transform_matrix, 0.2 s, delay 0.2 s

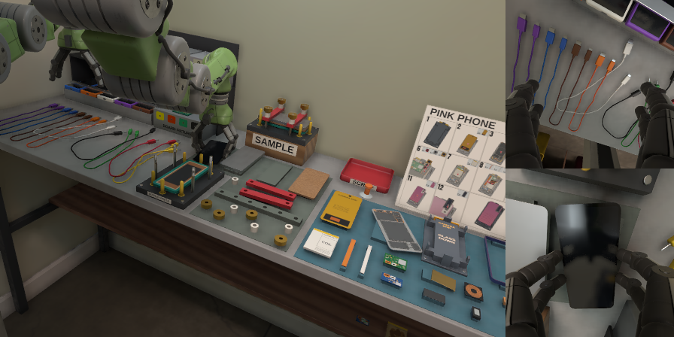R 617 34 16, 0 0 -100, -33 94 0, 68, tips 18 -42 147, 18 42 146, -18 43 147, -18 -41 146. L 496 480 145, 0 0 -100, 50 -87 0, 126, tips 18 74 147, 18 -74 147, -18 -74 147, -18 74 147. Base. Camera -201 -565 498, 77 43 -46, 54 -84 11
right matrix: -0.944 -0.329 -0.001 0.617 -0.329 0.944 -0.003 0.034 0.002 -0.003 -1.000 0.016; gripper: 0.068; thumb: 0.018 -0.042 0.147; index: 0.018 0.042 0.146; middle: -0.018 0.043 0.147; ring: -0.018 -0.041 0.146
left matrix: 0.868 0.497 -0.002 0.496 0.497 -0.868 -0.001 0.480 -0.002 0.000 -1.000 0.145; gripper: 0.126; thumb: 0.018 0.074 0.147; index: 0.018 -0.074 0.147; middle: -0.018 -0.074 0.147; ring: -0.018 0.074 0.147
base: 0.000 0.000 0.000

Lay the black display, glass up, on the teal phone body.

right matrix: -0.952 -0.305 0.000 0.593 -0.305 0.952 -0.004 0.028 0.001 -0.003 -1.000 0.070; gripper: 0.053; thumb: 0.018 -0.029 0.145; index: 0.018 0.024 0.144; middle: -0.018 0.025 0.144; ring: -0.018 -0.024 0.144
left matrix: 0.868 0.497 -0.001 0.496 0.497 -0.868 -0.001 0.480 -0.001 0.000 -1.000 0.145
